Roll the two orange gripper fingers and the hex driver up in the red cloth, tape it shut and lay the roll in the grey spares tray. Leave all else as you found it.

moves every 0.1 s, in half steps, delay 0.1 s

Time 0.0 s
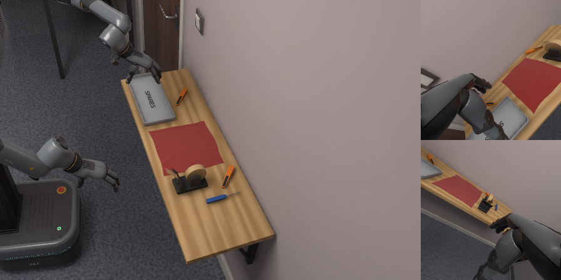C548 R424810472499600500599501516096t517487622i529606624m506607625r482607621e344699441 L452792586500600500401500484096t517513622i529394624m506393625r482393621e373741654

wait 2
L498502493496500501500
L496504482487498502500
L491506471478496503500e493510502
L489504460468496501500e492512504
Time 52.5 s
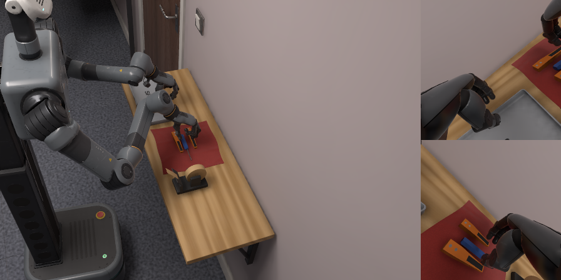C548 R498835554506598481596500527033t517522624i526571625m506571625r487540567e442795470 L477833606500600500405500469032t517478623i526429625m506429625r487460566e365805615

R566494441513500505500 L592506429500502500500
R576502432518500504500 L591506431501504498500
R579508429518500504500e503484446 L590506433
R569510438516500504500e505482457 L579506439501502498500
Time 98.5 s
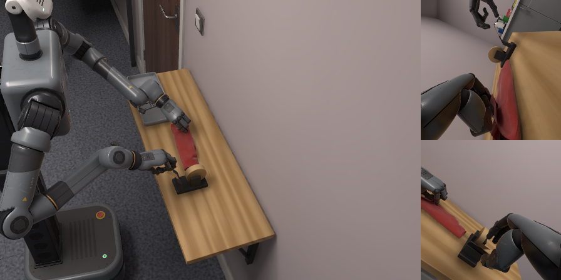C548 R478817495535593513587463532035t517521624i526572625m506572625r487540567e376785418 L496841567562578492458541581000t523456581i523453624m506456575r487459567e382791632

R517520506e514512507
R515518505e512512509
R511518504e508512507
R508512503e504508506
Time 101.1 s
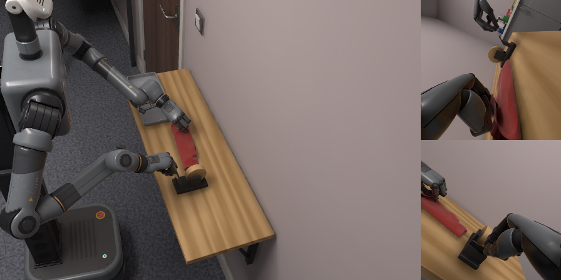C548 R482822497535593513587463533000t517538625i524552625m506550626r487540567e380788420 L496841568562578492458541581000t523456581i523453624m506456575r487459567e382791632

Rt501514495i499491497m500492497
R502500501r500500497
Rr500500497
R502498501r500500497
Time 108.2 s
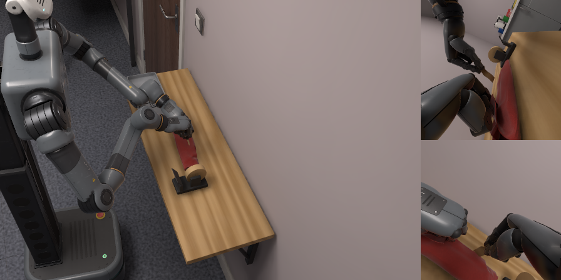C548 R497825545532594509590466527000t516539624i524550625m506548625r486543556e428801451 L496841567562578492458541581000t523456581i523453624m506456575r487459567e382791632

R504516523
R500506506
hold
hold
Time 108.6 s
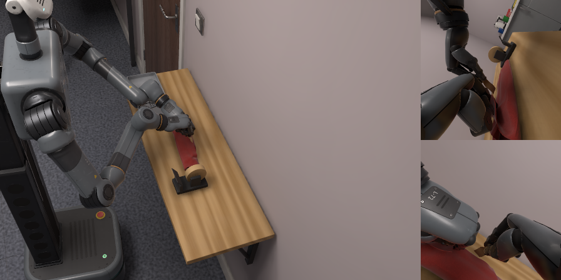C548 R498829553540591511587458525000t516539624i524550625m506548625r486543556e427802456 L496841568562578492458541581000t523456581i523453624m506456575r487459567e382791632

hold
hold
R511504504
R521508506
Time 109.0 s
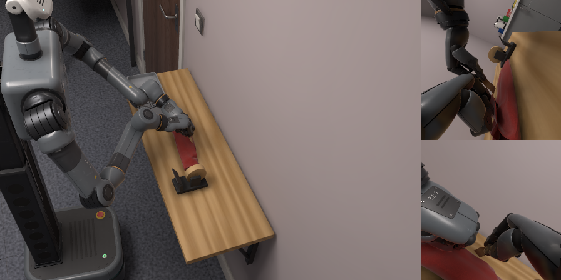C548 R499829552540591512587458525000t516539624i524550625m506548625r486543556e427802456 L496841568562578492458541581000t523456581i523453624m506456575r487459567e382791632

R521512506
R514518503
R506520502
R498520499
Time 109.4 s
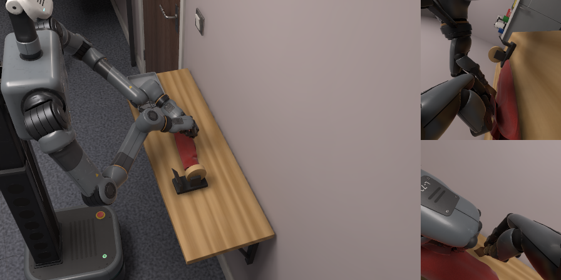C548 R503833553540591511587458525000t516539624i524550625m506548625r486543556e429802458 L496841568562578492458541581000t523456581i523453624m506456575r487459567e382791632

R492516497
R489510496
R486506497499500502500
R488506498498500506500
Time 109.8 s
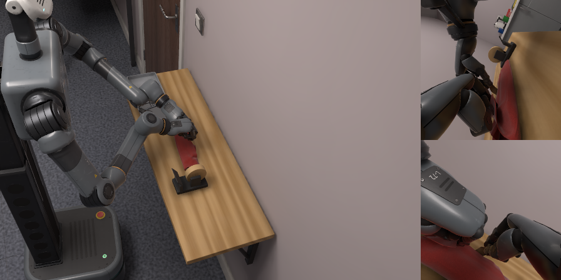C548 R501836553540591512587458525000t516539624i524550625m506548625r486543556e427803457 L496841568562578492458541581000t523456581i523453624m506456575r487459567e382791632

R491510497496500511500
R494510498496500516500e510496502
R496508499496500516500
R500506500495500515500
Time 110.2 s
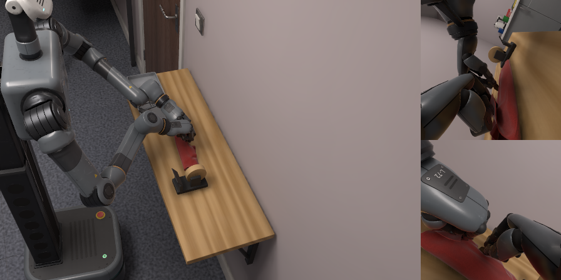C548 R499838552532594509591467526000t516539624i524550625m506548625r486543556e428803457 L496841568562578492458541581000t523456581i523453624m506456575r487459567e382791632

R502508501494500523500
R504508501492500529500
R506508502490500533500
R508510501490500533500
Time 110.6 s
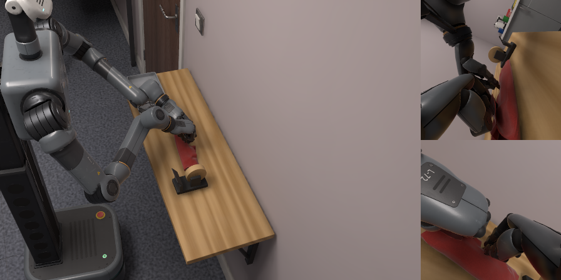C548 R499839552515599504595484527000t516539624i524550625m506548625r486543556e431802460 L496841568562578492458541581000t523456581i523453624m506456575r487459567e382791632

R506508502492500527500
R504504501495500519500
R502502501496500511500
hold
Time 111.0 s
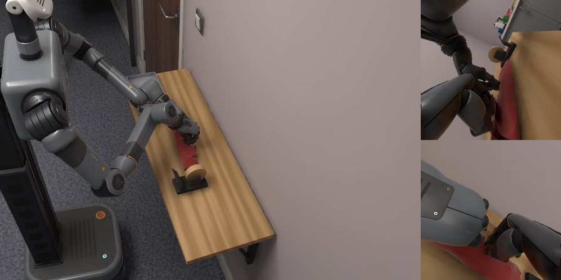C548 R499841552497600499596503527000t516539624i524550625m506549626r486543556e435800465 L496841568562578492458541581000t523456581i523453624m506456575r487459567e382791632

R500498500
hold
Rm500493496
R502502501499500508500t501509497i500496499m500497497r500499502
R502504501496500516500t501501498i501507501m500505498r500499505
